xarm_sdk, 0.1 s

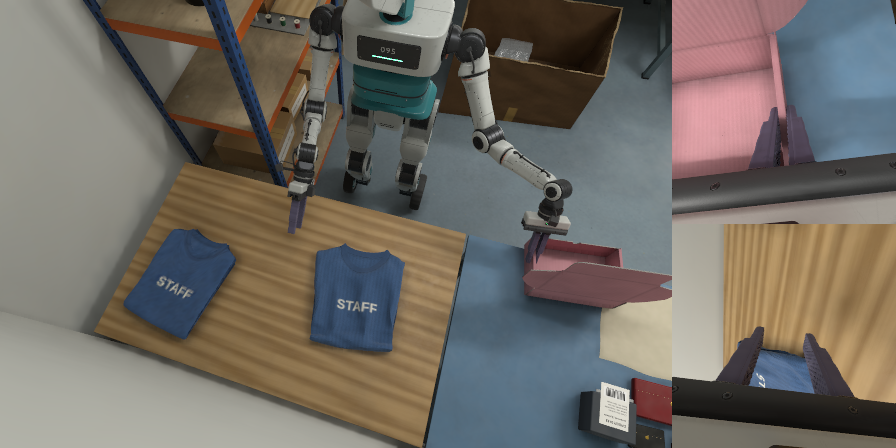R 682 -167 128, 74 0 -67, -67 0 -74, 55. L 539 625 60, 57 7 -82, 12 -99 0, 9. Base. Camera 1155 213 1397, -38 -18 -91, -31 95 -6
right.set_servo_cartesian([681.7, -167.4, 128.2, -131.8, 0.1, -89.8])
right.set_gripper_position(365)
left.set_servo_cartesian([539.3, 625.3, 60.1, 179.9, -35.0, 7.2])
left.set_gripper_position(61)
base.move(0.0, 0.0, 0.0)

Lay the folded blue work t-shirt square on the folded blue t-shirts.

right.set_servo_cartesian([681.7, -167.5, 128.1, -131.8, 0.1, -89.8])
left.set_servo_cartesian([544.4, 616.8, 60.1, 180.0, -35.1, 6.6])
left.set_gripper_position(49)
base.move(0.1, 0.0, 0.0)
